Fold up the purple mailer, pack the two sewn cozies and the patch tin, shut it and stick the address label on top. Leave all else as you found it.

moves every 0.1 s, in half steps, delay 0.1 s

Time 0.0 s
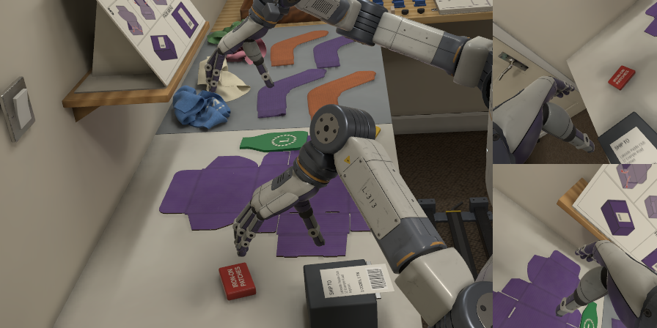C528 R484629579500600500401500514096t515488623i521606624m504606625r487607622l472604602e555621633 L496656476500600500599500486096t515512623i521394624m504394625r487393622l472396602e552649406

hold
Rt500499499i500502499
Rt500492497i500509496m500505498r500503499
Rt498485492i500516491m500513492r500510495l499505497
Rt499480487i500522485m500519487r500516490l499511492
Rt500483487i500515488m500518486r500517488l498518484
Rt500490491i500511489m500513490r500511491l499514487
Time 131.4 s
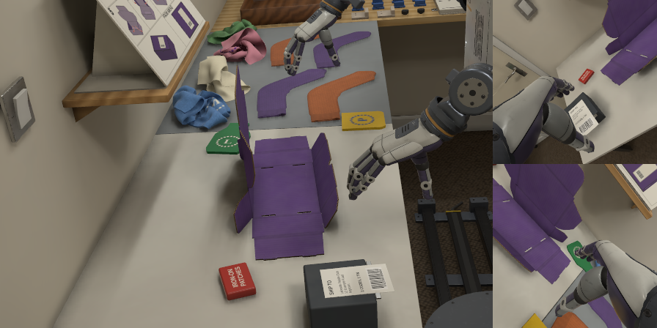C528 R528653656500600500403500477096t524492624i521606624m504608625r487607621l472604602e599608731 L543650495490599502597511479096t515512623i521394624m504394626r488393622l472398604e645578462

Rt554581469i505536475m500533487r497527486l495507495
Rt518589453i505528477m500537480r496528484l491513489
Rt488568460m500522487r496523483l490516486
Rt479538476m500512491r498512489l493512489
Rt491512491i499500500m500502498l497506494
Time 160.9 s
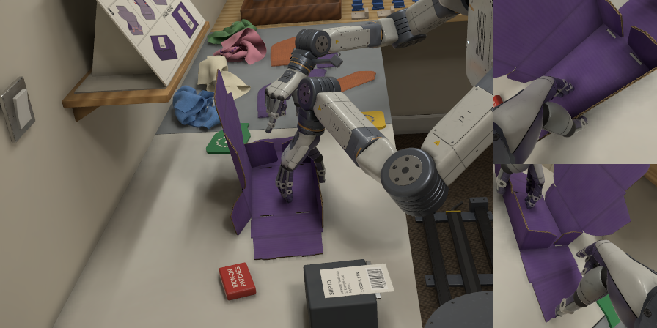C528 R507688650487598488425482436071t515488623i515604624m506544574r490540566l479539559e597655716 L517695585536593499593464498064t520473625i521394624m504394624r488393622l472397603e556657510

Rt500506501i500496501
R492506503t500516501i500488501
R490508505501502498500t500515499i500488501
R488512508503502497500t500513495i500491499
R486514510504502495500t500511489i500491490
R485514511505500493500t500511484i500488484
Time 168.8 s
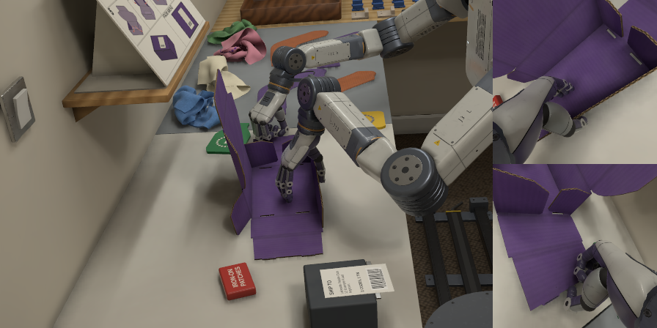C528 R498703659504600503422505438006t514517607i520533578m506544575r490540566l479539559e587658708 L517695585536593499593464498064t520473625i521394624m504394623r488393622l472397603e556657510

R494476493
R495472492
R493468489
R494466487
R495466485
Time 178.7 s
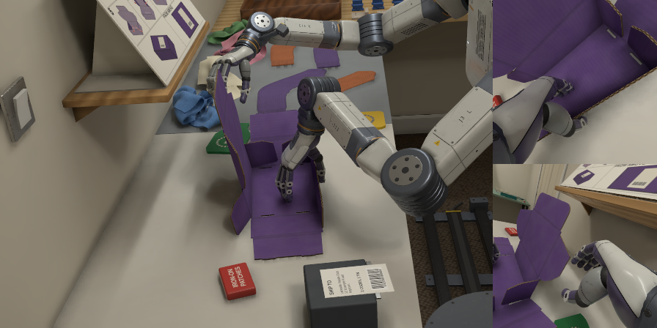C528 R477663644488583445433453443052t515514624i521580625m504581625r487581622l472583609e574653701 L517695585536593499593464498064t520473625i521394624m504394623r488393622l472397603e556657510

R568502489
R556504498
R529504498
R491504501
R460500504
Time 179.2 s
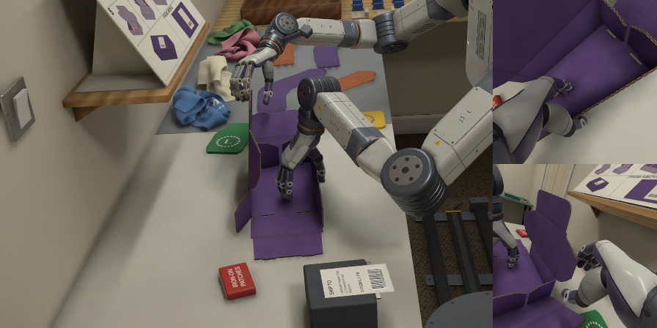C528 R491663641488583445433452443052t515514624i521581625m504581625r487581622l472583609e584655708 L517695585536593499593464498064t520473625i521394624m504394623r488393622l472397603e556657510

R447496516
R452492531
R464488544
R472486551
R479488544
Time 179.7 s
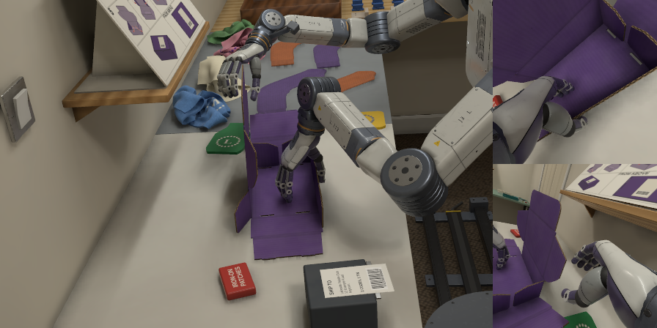C528 R482661647489583445433452443052t515514624i521581625m504581625r487581622l472583609e578652706 L517695585536593499593464498064t520473625i521394624m504394623r488393622l472397603e556657510

R487496523
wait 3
R493506502
hold
R490508503
hold
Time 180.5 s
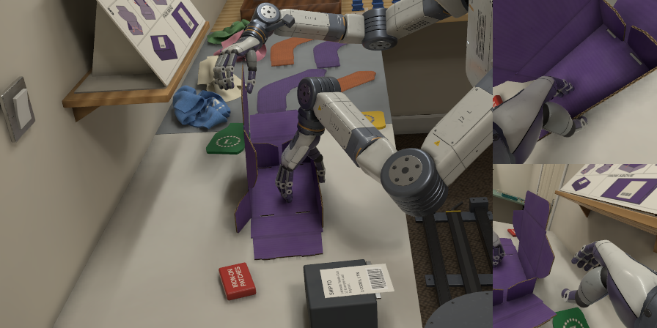C528 R481659652488583445433452443052t515514624i521581625m504581625r487581622l472583609e577651706 L517695585536593499593464498064t520473625i521394624m504394623r488393622l472397603e556657510

hold
hold
R502514507499494502500
R511524515500490504500
R521536523499484508500
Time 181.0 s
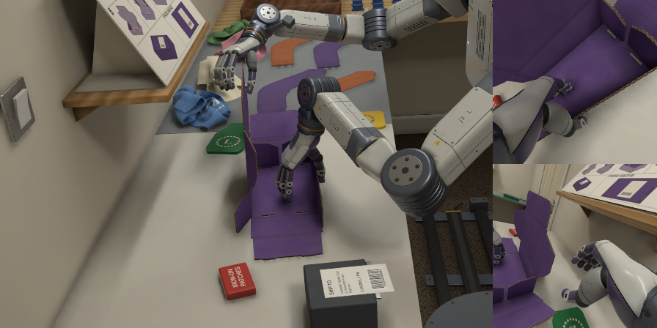C528 R482660652489582445435452441052t515514624i521581625m504581625r487581622l472583609e577651706 L517695585536593499593464497064t520473625i521394624m504394623r488393622l472397603e556657510

R528542528498478512500
R532546529497474514500
R532548529497474514500
R532548529497476514500
R531548531498476512500
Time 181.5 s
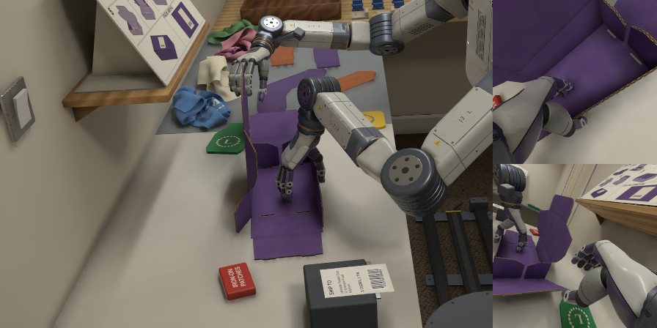C528 R491670660490580441455443431052t515514624i521581625m504581625r487581622l472583609e583656707 L517695585536593499593464498064t520473625i521394624m504394623r488393622l472397603e556657510

R533548532500476513500
R532546529500474513500e505512491
R532546529497474514500
R532546529498474512500
R533548532498476512500
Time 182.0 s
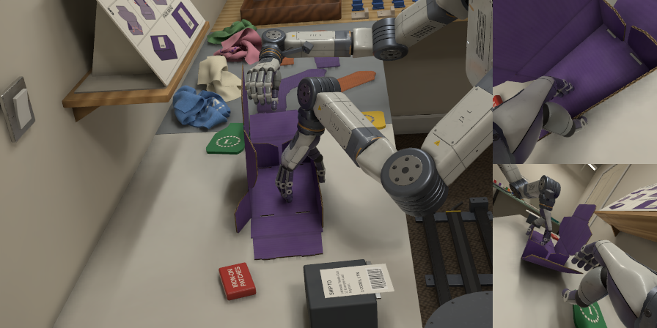C528 R501681667493578438478438425052t515514624i521581625m504581625r487581622l472583609e585659706 L517695585536593499593464498064t520473625i521394624m504394623r488393622l472397603e556657510

R532544529498476512500
R525540524498480510500
R517530517499484508500
R507520511
hold
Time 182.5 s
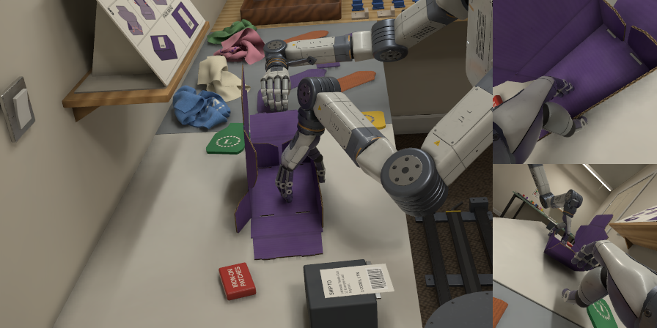C528 R508688672496576435495435424052t515514624i521581625m504581625r487581622l472583609e584659705 L517695585536593499593464498064t520473625i521394624m504394623r488393622l472397603e556657510

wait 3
R496504500
hold
R496504500
R494504500
hold
hold
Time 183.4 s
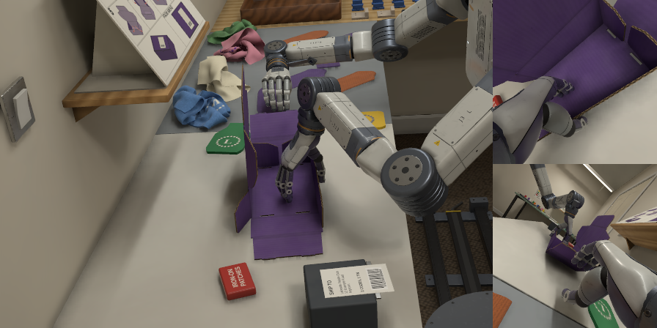C528 R508688673496576436495436424052t515514624i521581625m504581625r487581622l472583609e584659705 L517695585536593499593464498064t520473625i521394624m504394623r488393622l472397603e556657510

R493520478498500499500
R493532457496500500500
R493528444
R491510445496500499500
R492488448
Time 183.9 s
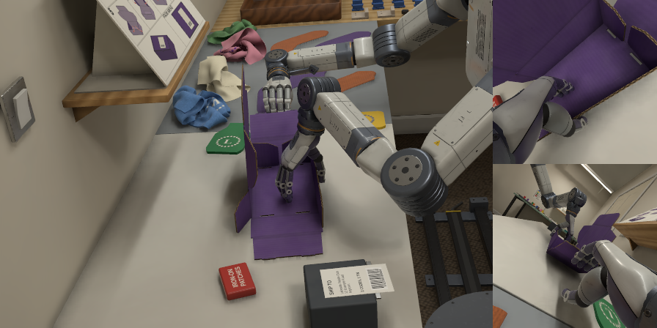C528 R508692664496575434496434425052t515514624i521581625m504581625r487581622l472583609e585662703 L517695585536593499593464498064t520473625i521394624m504394623r488393622l472397603e556657510

R493470450
R494460448500500500500
R493462446502500501500
R492472441
R492482437e497512484
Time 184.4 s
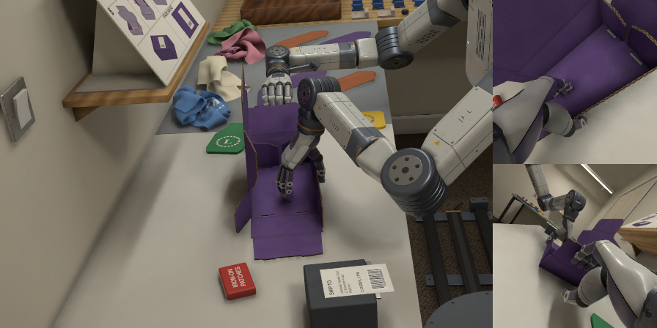C528 R508683650496575434496434425052t515514624i521581625m504581625r487581622l472583609e586664702 L517695585536593499593464498064t520473625i521394624m504394623r488393622l472397603e556657510

R493492433e496518477
R491500433496500499500m500502500
R493510423494498500500m500507501
R494518419494498500500m500507501
R493520444m500504501
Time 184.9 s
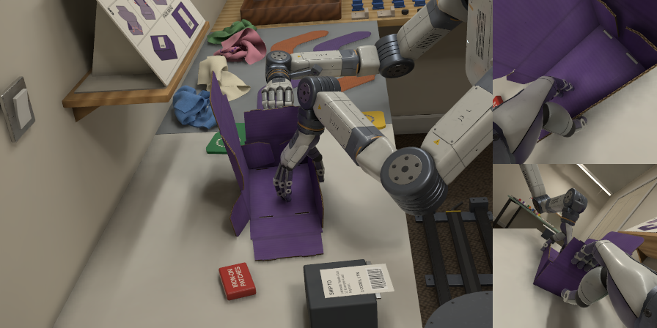C528 R507682635496573432496432427052t515514624i521580625m504580625r487581622l472583609e586668697 L517695585535594499594465498068t520473625i521394624m504385622r488393622l472397603e556657510

R493522463m500501500
R493522467513500499500m500499500
R492524465527500497500
R493524463540500496500
R493526463546500496500
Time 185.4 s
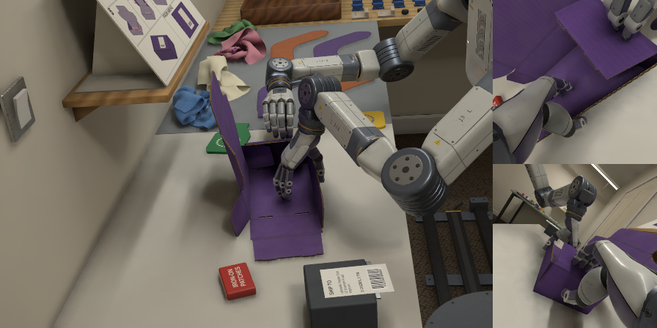C528 R507685625496579439495439421051t515514624i521580625m504580625r487581622l472583609e584669694 L517695585535594499594465497068t520473625i521394624m504384621r488393622l472397603e556657510

R492530469544500497500
R494536476537500497500m500499501
R494530487525500497500
Ri500499500m501497500
R493508502
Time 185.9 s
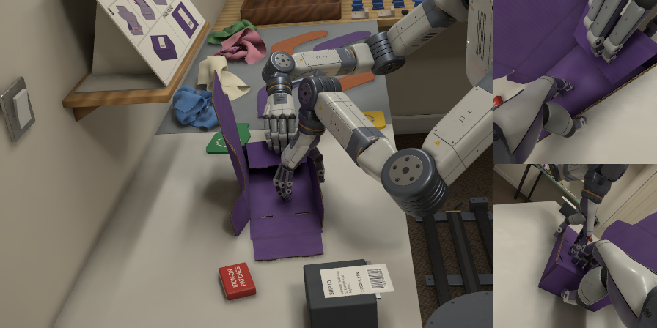C528 R507691620498593463495463407053t515514624i521581625m504581625r487581622l472583609e578664694 L517695585535594499594465497068t520473625i521394624m504384621r488393622l472397603e556657510

hold
Rm500498500
hold
R493512502507500498500t500511500m500499500r500489500l500489500
R494520500516500497500t500508500i500496500m500498500r500494500l500494500
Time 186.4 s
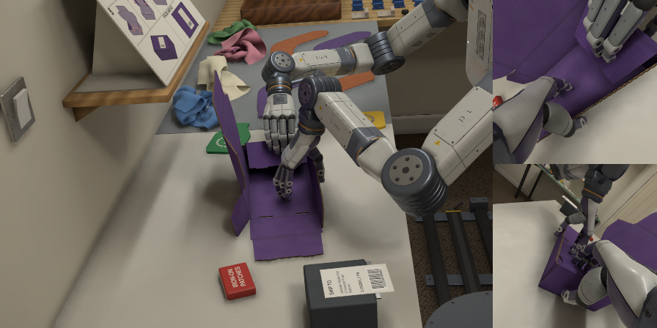C528 R507691620498593464495464407052t515514624i521581625m504581625r487581622l472583609e578664694 L517695585535594499594465497068t520473625i521394624m504384621r488393622l472397603e556657510

R494524500522500498500r500496500
R494524500525500497500t500504499i500494499m500496499r500499500l500499500
R494524500527500497500t500504499m500496499l500498500
R493522502527500497500i500496500m500496500l500497500
R493524502527500497500t500503500r500498500e483492489
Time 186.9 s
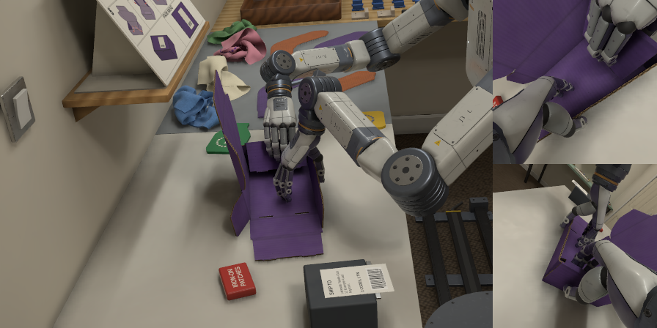C528 R507694620498599484495484401038t515523624i521575625m504576624r487576622l472574609e573660694 L517695585535594499594465497068t520473625i521394624m504384621r488393622l472397603e556657510

R494524504525500497500
R494522504518502496500i500497500
hold
Rr500498500
R495516509503500497500
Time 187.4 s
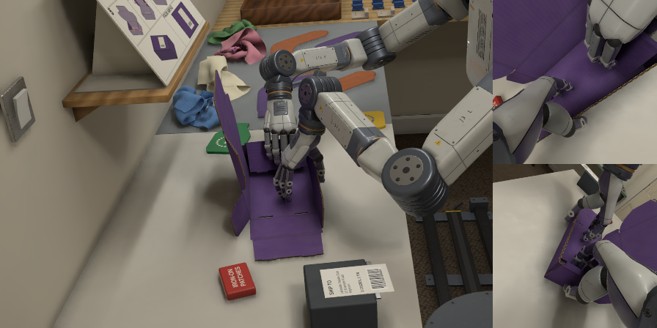C528 R507695620499600495494495400037t515524624i521575625m504576625r487575622l472573609e571659692 L517695585535594499594465497069t520473625i521394624m504384621r488393622l472397603e556657510

hold
R495518509
R493522519499500497500
R494524528494502498500
R494522528491502496500r500499500
R493518525491502496500
R492516521488500498500r500498499
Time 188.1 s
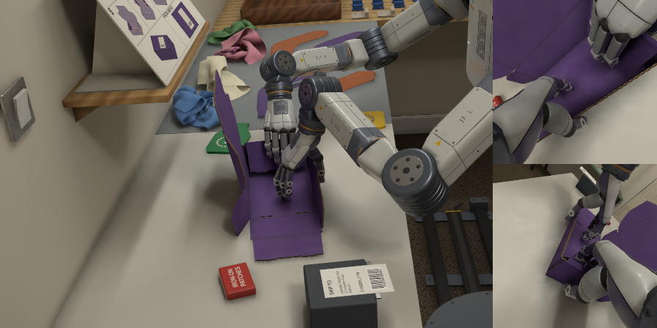C528 R507696622499599489495489401038t515525624i521578625m504579626r487578622l472574609e573660694 L517695585535594499594465497069t520473625i521394624m505384621r488393622l472397603e556657510

R493514519488502498500r500498499
R494510517490502498500m500495499
R494508515492502499500t500502499i500493499r501499500
R494506515494500500500t500503499m500494499
R495504513496500499500t500504499i500492499
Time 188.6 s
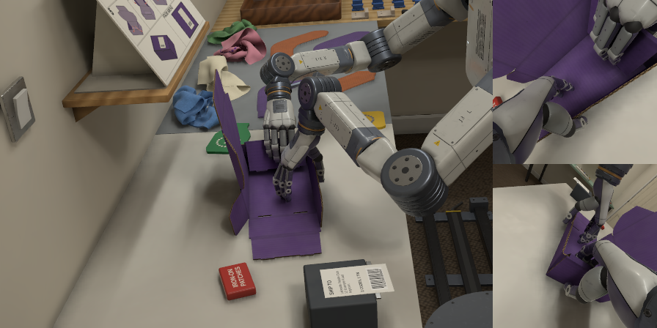C528 R507696623498598479495479402037t515526623i521578625m504579626r487579622l472575609e576662695 L517695586535594499594465497069t520473625i521394624m506383621r488393622l472397603e556657510

Rt500504499i500492499
R494502511499502497500t501505499i500490499m500493499r500498500
Rt501506499i500489499m500492499
R494504511t501506499
Rt501507498i500488498m500491498r500498500
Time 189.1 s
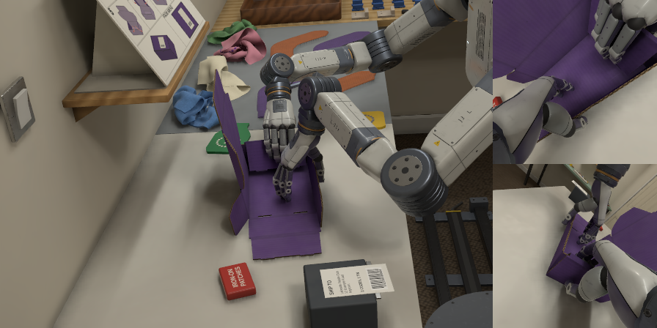C528 R507696623499597477495477403032t516530622i521576626m504578626r488578622l472575609e576662695 L517695586535594499594465497069t520473625i521394624m506383621r488393622l472397603e556657510

Rt501508498i500487498m500491498r500497500
Rt501509498m500490498
Rt501510497i499486497r500497499l500498500
Rt501511496r500497499
R494508511506500500500t501512496i499486497m501490497r500497499
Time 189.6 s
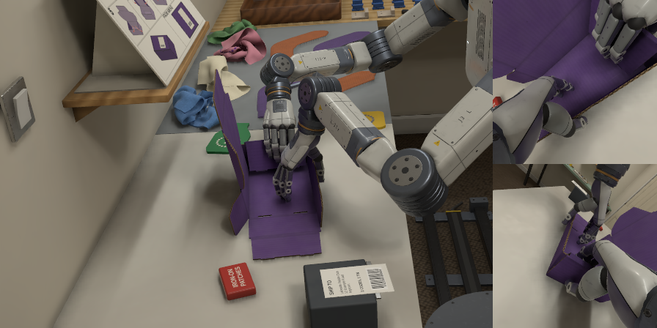C528 R507696623499597477494477403029t516532622i521575626m504576626r488577622l472574609e576662695 L517695586535594499594465497069t520473625i521394624m506383621r488393622l472397603e556657510

R495510509513500499500t501513496i500485497l501498500
R495514507518502498500t501514496
R493518506520502497500t501515495i500484496m500490497l500498500
R495520507520502497500t501516494
R495522509518500496500t502517494i499484497m500490498r500498500
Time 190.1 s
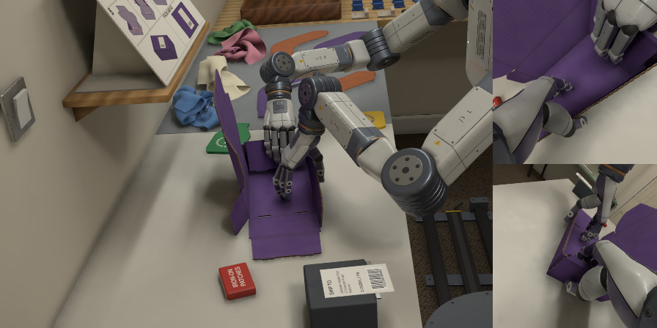C528 R507697623499599488494488401026t516532622i521573625m504575625r488575621l472572609e573660694 L517695586535594499594465497069t520473625i521394624m506382621r488393622l472397603e556657510

Rt502518493r500498500l500498500
R494524511t502520492r500498500
Rt502521492i500483496r500498500l500498500 Lt499500500
hold
Rt502523491i500482496m500490498r500497500l500498500
R494522511t502524490
R494520511508502497500t502521491i499484496
